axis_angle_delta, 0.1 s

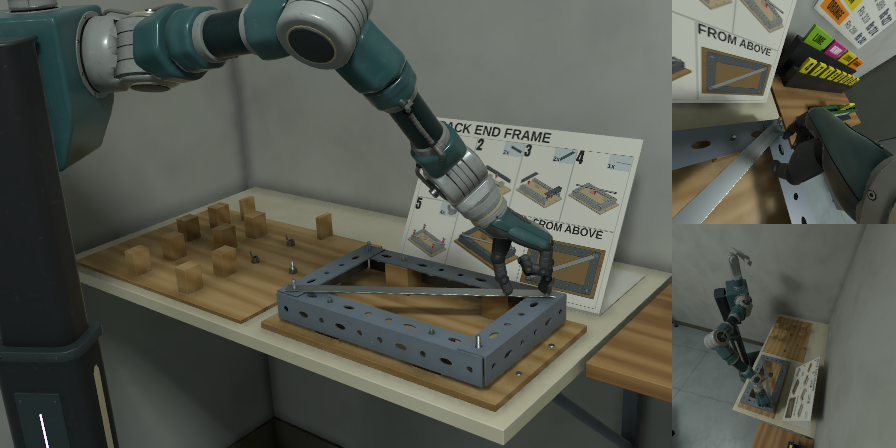R 79 -710 86, -1 -1 -100, 24 -97 0, 23, tips 15 22 124, 14 77 126, 6 44 74, -10 41 66, -22 39 59. Base. Camera -1121 -647 633, 92 17 -34, 16 -99 -7

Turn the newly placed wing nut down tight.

position: 2.5 0.3 -0.1; rotation: 0.97 -0.15 0.17 0.3; gripper: 2.0; thumb: 0.0 0.0 0.0; index: 0.1 -0.8 -0.1; middle: 0.0 0.0 -0.1; ring: 0.0 0.0 0.0; little: 0.0 0.0 0.0
base: 0.0 0.0 0.0
